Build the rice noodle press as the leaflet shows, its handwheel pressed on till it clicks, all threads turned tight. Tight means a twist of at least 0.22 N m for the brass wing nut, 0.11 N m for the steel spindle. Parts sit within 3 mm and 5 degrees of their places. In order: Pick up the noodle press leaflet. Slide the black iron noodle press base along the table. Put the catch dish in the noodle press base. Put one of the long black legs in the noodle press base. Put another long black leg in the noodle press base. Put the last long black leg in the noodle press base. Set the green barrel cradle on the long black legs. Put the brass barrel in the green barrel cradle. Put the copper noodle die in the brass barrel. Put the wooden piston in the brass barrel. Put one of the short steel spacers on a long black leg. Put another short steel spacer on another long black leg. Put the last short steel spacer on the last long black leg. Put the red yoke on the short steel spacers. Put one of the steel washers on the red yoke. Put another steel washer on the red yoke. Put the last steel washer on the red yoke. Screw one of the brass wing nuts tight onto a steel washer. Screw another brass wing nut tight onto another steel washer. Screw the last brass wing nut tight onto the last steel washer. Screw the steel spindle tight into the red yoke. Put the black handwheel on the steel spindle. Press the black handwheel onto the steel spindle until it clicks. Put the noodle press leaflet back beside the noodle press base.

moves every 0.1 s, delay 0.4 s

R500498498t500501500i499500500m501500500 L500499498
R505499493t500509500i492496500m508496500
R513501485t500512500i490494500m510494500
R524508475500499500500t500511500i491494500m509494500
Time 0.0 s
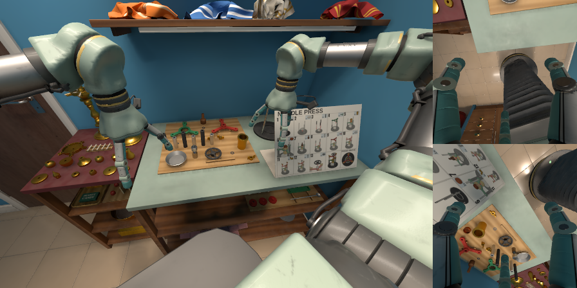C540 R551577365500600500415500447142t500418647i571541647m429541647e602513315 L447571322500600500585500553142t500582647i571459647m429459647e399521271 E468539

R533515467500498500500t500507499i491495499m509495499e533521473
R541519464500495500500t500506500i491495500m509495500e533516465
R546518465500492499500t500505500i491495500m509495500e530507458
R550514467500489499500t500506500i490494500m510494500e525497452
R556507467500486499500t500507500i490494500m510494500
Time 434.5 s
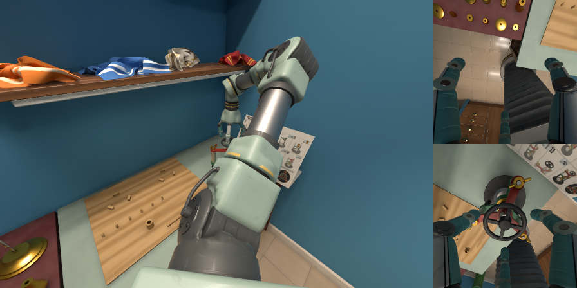C532 R516591407500600500572500431098t500443647i550529647m450529647e542508345 L393577245500600500511500599142t500582647i571459647m429459647e403525175 E416532

hold
Rt500503500i497498500m504498500
Rt500504500i492495500
Ri496498500m504497500
Rt500502500i496498500m504497500
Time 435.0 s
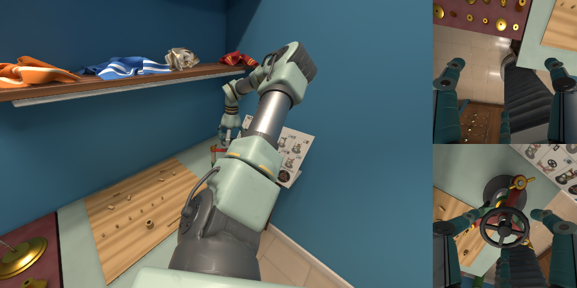C532 R516595407500600500572500431098t500443647i550529647m450529647e542510346 L393577245500600500511500599142t500582647i571459647m429459647e403525175 E416532

Ri497498500m504497500
Rt500502500
Rt500504500i501500500m500501500
Rt500502500i497498500m504498500
Rt500506499i490494499m510494499
Rt500511498i483490497m516490497
Rt500512499i483490497m517490497
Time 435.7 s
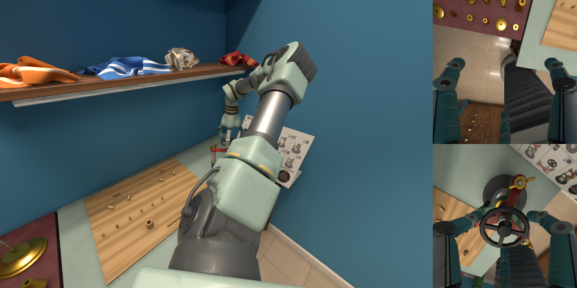C532 R516595407500600500572500431086t500449647i544526647m456525647e542510346 L393577245500600500511500599142t500582647i571459647m429459647e403525175 E416532

R501496499t500511499
R501495499
R501494499
hold
hold
R501498498
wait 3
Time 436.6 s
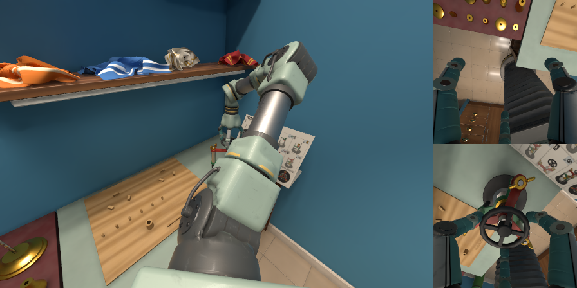C532 R516595406500600500572500431083t500450646i543525647m457524646e542510346 L393577245500600500511500599142t500582647i571459647m429459647e403525175 E416532

Rt500510499i486493498m514493498
Rt500504500i494497500m506497500
Rt500499500i501500500m499500500
Rt500498500i502501500m498501500
Rt500497500i502501500m498501500
Rt500496500i503502500m497502500
Rt500495500i505503500m495503500
Ri504502500
hold
Rm499501500
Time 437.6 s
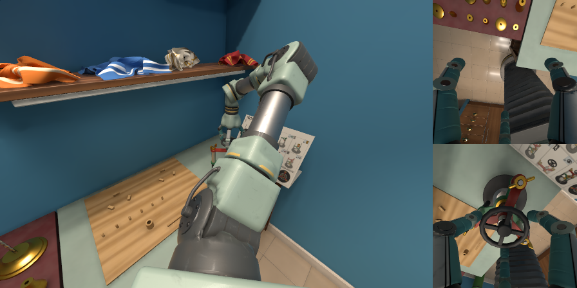C532 R516595407500600500572500431088t500447647i545526647m455525647e542510346 L393577245500600500511500599142t500582647i571459647m429459647e403525175 E416532

R501498499t500504500i498500500m502499500
R501488499t500506500i496498500m504498500
R500475499m504498500
R498466495i496498500m504498500
R496465489500502500500t500502500i496498500m504498500
R491475478500511500500t500504500i496498500m504498500
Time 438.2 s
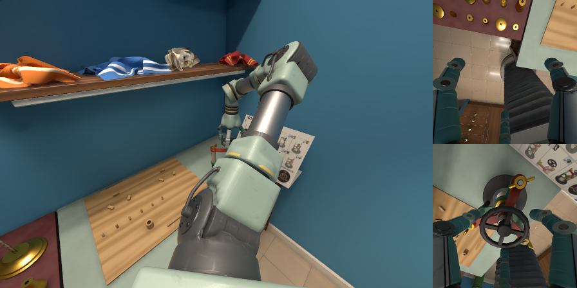C532 R516595407500600500572500431095t500445647i549528647m451528647e542510346 L393577245500600500511500599142t500582647i571459647m429459647e403525175 E416532

R485488468500522500500t500504500i496498500m504498500
R479508458500535500500t500505500i496498500m504498500
R476525452500544500500t500505500i496497500m504498500
R477542449500548500500t500505500i496497500m504498500
R479552449500548501500t500505500i496497500m504497500
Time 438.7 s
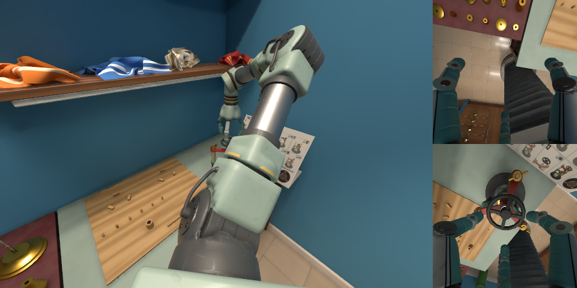C532 R514584403500600500568500426082t500451647i543525647m457524647e541503342 L393577245500600500511500599142t500582647i571459647m429459647e403525175 E416532

R482559452500544501500t500505500i495497500m504497500
R483562454500540501500t500505500i495497500m504497500e472505521
R485562458500534500500t500505500i495497500m505498500
R486560461500528500500t500505500i495497500m505498500
R488554466500519500500t500505500i495497500m505498500
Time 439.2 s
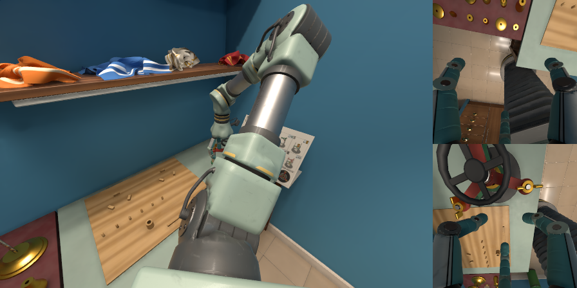C532 R504598383500600500512500401069t500458647i537521647m463521647e539497338 L393577245500600500511500599142t500582647i571459647m429459647e403525176 E416532

R490546471t500505500i495497500m505497500
R492535477500504501500t500505500i495497500m505497500e445515523
R495525482t500505500i495497500m505497500e464515517
R497514488t500505500i495497500m505497500e484512511
Rt500505500i495497500m505497500
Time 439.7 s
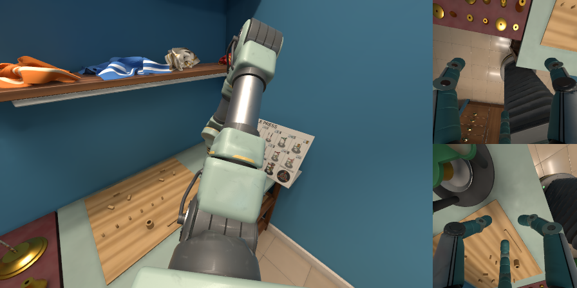C532 R498624367501600500470501405052t500466647i530517647m470518647e522499348 L393577245500600500511500599142t500582647i571459647m429459647e403525176 E416532

Rt500505500i495497500m505497500
Rt500505500i494497500m505497500
Rt500505500i494497500m505497500
R500499499t500505500i494497500m505497500
Rt500505500i494497500m505497500
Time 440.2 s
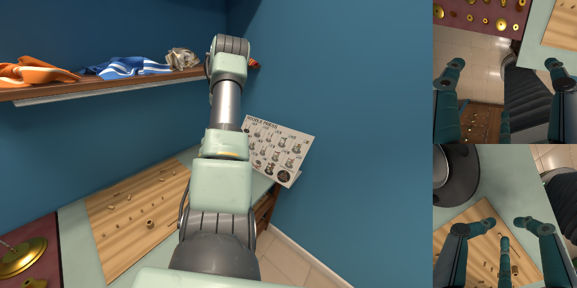C532 R496633362500600500468500405036t500474647i522512647m477513647e507504355 L393577245500600500511500599142t500582647i571459647m429459647e403525175 E416532

Rt500505500i494497500m505497500
Rt500505500i494497499m505497500
Rt500505500i494496499m505497500
Rt500505500i495497500m505497500
Rt500505500i496497500m505497500
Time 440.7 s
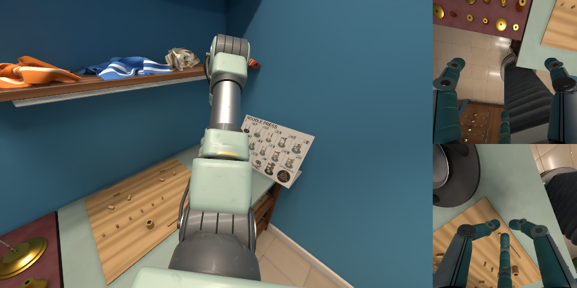C532 R496633362500600500468500405020t500482647i515509647m484510647e508504355 L393577245500600500511500599142t500582647i571459647m429459647e403525176 E416532

Rt500505500i496497500m505497500
Rt500505500m506497500
Rt500502500i498499499m503498499
Rt500505498i493496496m507496496
Rt500505497m507496496 B500500492
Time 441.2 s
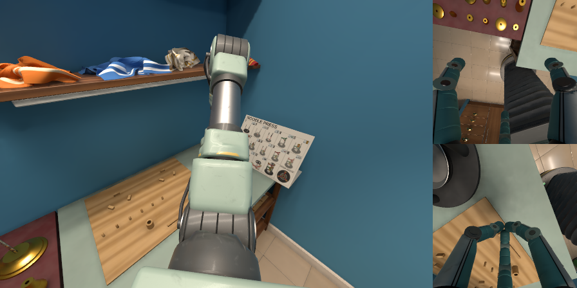C532 R496633362500600500468500405002t500490647i507504647m491505647e507504355 L393577245500600500511500599142t500582647i571459647m429459647e403525176 E416532

B501500476
B501501457
Rt500505498 B502501443
B502501436
B502501437
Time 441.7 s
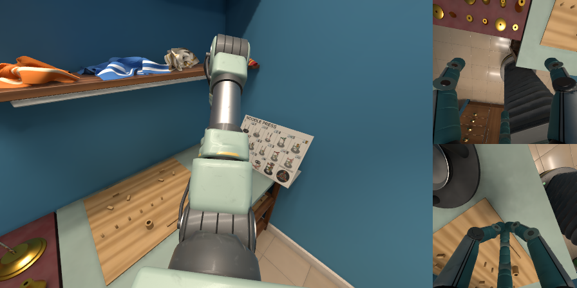C532 R496632362500600500468500405000t500492647i506503648m493504648e507504355 L393577245500600500511500599142t500582647i571459647m429459647e404525175 E416532

B501501446
B501501462
hold
Rm506496496
Rt500504497
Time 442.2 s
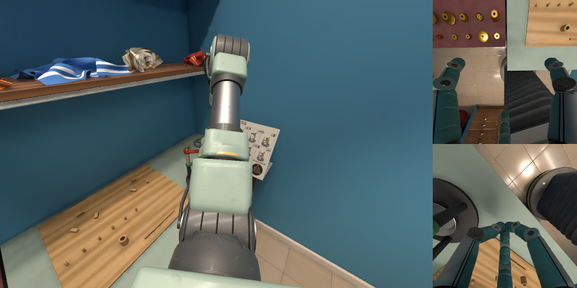C532 R496633362500600500468500405000t500492647i506503648m493504648e505504355 L393577245500600500511500599142t500582647i571459647m429459647e404525173 E416532

hold
Rt500504498
hold
hold
Rm505497497
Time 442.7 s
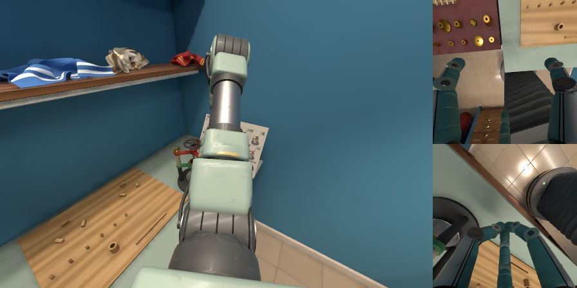C532 R496632362500600500468500405000t500492647i506503648m493504647e508504355 L393577245500600500511500599142t500582647i571459647m429459647e403525176 E416532

Ri494497497
hold
hold
hold
R502502501503500503500
R501504505506500505500t500504498e537513503
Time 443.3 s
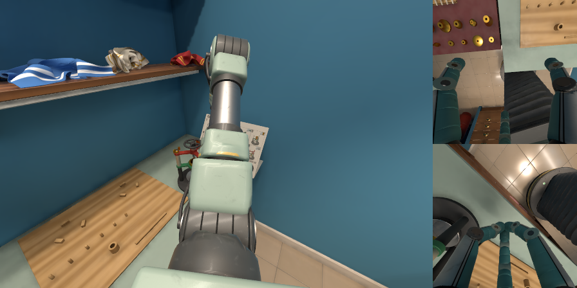C532 R496633362500600500468500405000t500492647i506503647m493503647e507504355 L393577245500600500511500599142t500582647i571459647m429459647e403525176 E416532

R500507507509500508500
R500508509510500508500
R500509511511500510500
R500511513513500511500
R499513515515500513500
R498514515516500514500
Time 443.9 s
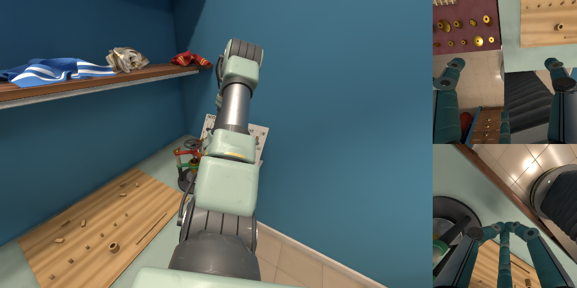C532 R496634363496600505468503405000t500492647i506503647m493503647e518507355 L393577245500600500511500599142t500582647i571459647m429459647e403525176 E416532

R498512515514500513500i495498497e555550488
R498509514513500511500t500503498e555554482
R499508512512500510500e559562473
R499509510511500510500e560573464
R499511510511500510500e557585456
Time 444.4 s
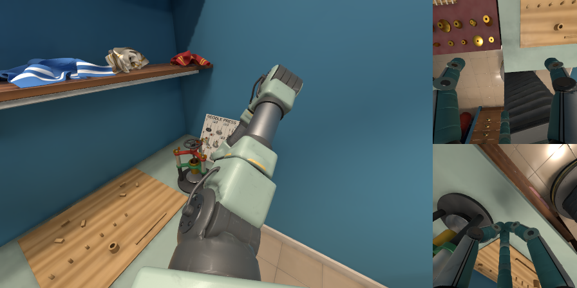C532 R495639370480595523467516407000t500492647i506503647m493503647e544523354 L393577245500600500511500599142t500582647i571459647m429459647e403525176 E416532

R499512511512500511500e548593447
R498510508509500508500m504497497e532577456
R499505504506500505500
hold
R500499500
